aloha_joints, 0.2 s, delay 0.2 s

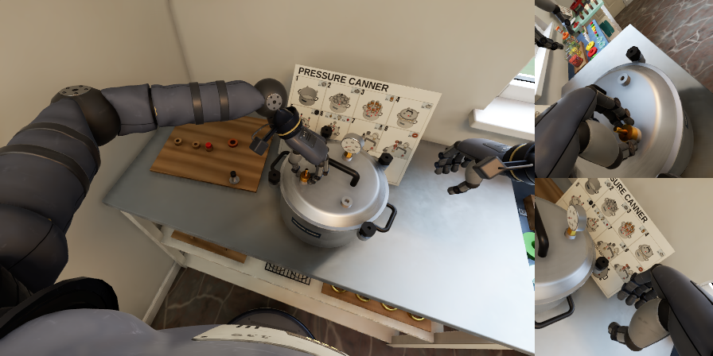R joints 14 42 0 123 47 -90 9, 482 -301 277, 0 0 -100, 96 27 0, 34, tips 16 22 124, 21 71 125, 4 72 125, -13 72 121, -28 74 109. L joints 73 27 -89 89 101 -54 -47, 485 -9 201, 0 0 -100, 17 99 0, 17, tips 15 -29 124, 24 -62 126, 6 -62 125, -10 -40 61, -21 -40 55. Torso joints 890. Base. Head 12 57. Camera 119 14 729, 54 11 -84, 20 -98 0
[1.270, 0.469, -1.560, 1.552, 1.761, -0.950, -0.820, 0.18, 0.015, -0.029, 0.124, 0.024, -0.062, 0.126, 0.006, -0.062, 0.125, -0.010, -0.040, 0.061, -0.021, -0.040, 0.055, 0.249, 0.731, -0.007, 2.146, 0.815, -1.574, 0.163, 0.36, 0.016, 0.022, 0.124, 0.021, 0.071, 0.125, 0.004, 0.072, 0.125, -0.013, 0.072, 0.121, -0.028, 0.074, 0.109, 0.890, 0.000, 0.000, 0.000, 0.201, 0.991]

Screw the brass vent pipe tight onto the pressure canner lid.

[1.255, 0.394, -1.515, 1.417, 1.874, -1.131, -1.139, 0.02, 0.018, -0.055, 0.114, 0.022, -0.049, 0.120, 0.006, -0.049, 0.120, -0.010, -0.041, 0.057, -0.021, -0.041, 0.052, 0.249, 0.731, -0.007, 2.146, 0.816, -1.573, 0.162, 0.36, 0.015, 0.022, 0.124, 0.022, 0.072, 0.125, 0.004, 0.072, 0.125, -0.013, 0.072, 0.121, -0.028, 0.074, 0.109, 0.890, 0.000, 0.000, 0.000, 0.201, 0.991]
